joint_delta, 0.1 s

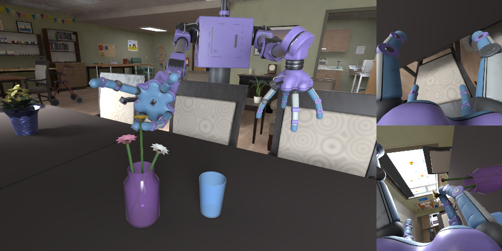R joints 51 10 38 -14 -16 -100, 994 -440 1021, 95 -23 -22, 5 79 -61, 136, tips 0 -141 158, 12 -1 179, -2 14 181, -140 0 160. L joints 70 -15 25 37 -131 131, 747 101 968, -12 12 -99, -33 -94 -8, 195, tips 0 110 179, 110 0 179, 0 -110 179, -110 0 179. Camera 1517 -376 1177, -95 10 -31, 10 99 2

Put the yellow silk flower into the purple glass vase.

R513498441422552552485t500499500i493505496m506492496r500500500 L500500500500499500500
